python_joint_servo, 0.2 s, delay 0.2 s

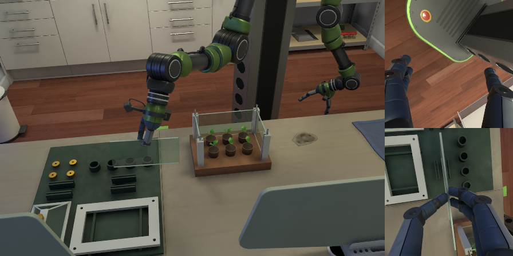R joints 69 25 84 9 -73 131, 272 -803 957, -27 -25 -93, -87 47 14, 0, tips 0 -8 144, 12 6 146, -12 6 146. L joints 34 -10 45 0 -95 0, 78 217 562, -28 -19 -94, -77 -53 34, 126, tips 0 75 145, 12 -74 147, -12 -74 147. Torso joints 682. Base. Camera 1033 -1079 1640, -67 39 -63, 52 85 -3
right.servo_j([1.202, 0.435, 1.465, 0.160, -1.274, 2.281])
right.gripper.move(0.000)
right.move_thumb(0.000, -0.008, 0.144)
right.move_index(0.012, 0.006, 0.146)
right.move_middle(-0.012, 0.006, 0.146)
left.servo_j([0.598, -0.173, 0.787, 0.006, -1.660, 0.002])
left.gripper.move(0.126)
left.move_thumb(0.000, 0.075, 0.145)
left.move_index(0.012, -0.074, 0.147)
left.move_middle(-0.012, -0.074, 0.147)
torso.move(0.682)
base.move(0.000, 0.000, 0.000)

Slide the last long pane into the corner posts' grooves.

right.servo_j([1.031, 0.340, 1.745, 0.052, -1.446, 2.462])
right.move_thumb(0.000, 0.007, 0.137)
right.move_index(0.012, -0.006, 0.139)
right.move_middle(-0.012, -0.007, 0.140)
